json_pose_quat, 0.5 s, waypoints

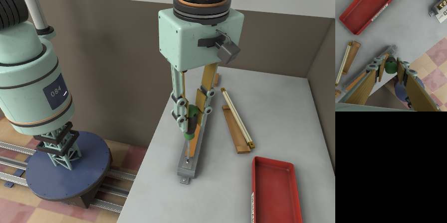R 764 -259 223, 0 0 -100, -75 -66 0, 32. Camera 815 -641 600, -20 70 -68, 96 27 -1
{"arm": {"position": [0.764, -0.259, 0.223], "rotation": [0.000, 0.910, -0.415, 0.000], "gripper": 0.032}}

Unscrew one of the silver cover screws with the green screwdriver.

{"arm": {"position": [0.764, -0.257, 0.224], "rotation": [0.000, 0.663, -0.749, 0.000], "gripper": 0.000}}
